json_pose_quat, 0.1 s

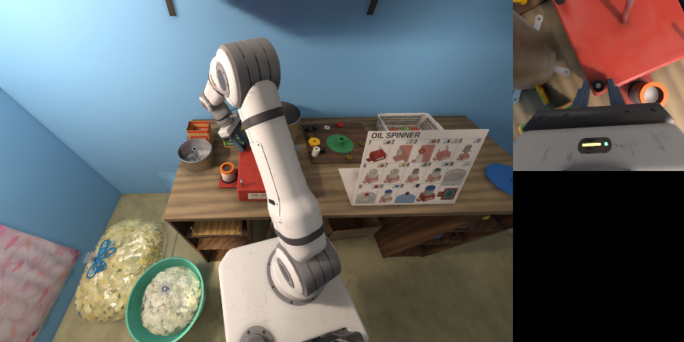R 562 52 119, -26 -40 -88, -84 55 0, 32. Base. Camera -4 132 689, 59 -15 -80, -24 -97 0
{"arm": {"position": [0.562, 0.052, 0.119], "rotation": [0.217, 0.460, -0.853, 0.117], "gripper": 0.032}, "base": [0.000, 0.000, 0.000]}

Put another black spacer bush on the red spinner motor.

{"arm": {"position": [0.562, 0.051, 0.148], "rotation": [0.217, 0.459, -0.854, 0.117]}}
